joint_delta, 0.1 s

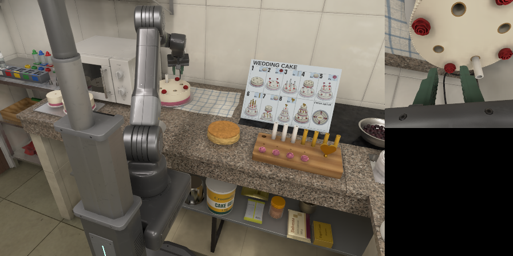R joints -18 48 59 7 43 -14, 763 179 167, 44 23 -87, -47 88 0, 30. Torso joints 484. Base. Camera -577 -417 743, 78 30 -54, 35 -94 -1

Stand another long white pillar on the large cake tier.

R542453581520476469500 B500500500
